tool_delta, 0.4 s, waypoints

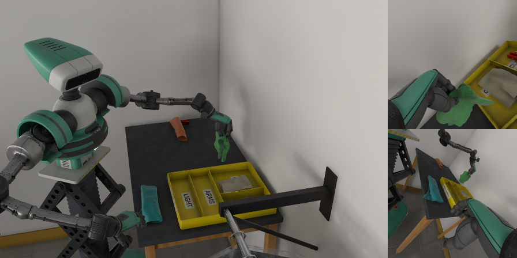R -249 924 976, 11 97 24, 43 -26 86, 68, tips 15 5 125, 21 88 125, 4 89 126, -13 89 122, -27 89 109. L 129 864 1553, 11 99 0, -99 11 -1, 1, tips 15 -34 125, 21 -50 125, 3 -50 126, -13 -47 122, -27 -48 110. Base. Camera 1069, -1 47 88, 100 3 0

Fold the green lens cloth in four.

R501499500500500500501t500500500i500500500m500500500r500499500l500502500 L430519498500500500499t502485495i499508497m501503498r500500500l500500500 B500500500
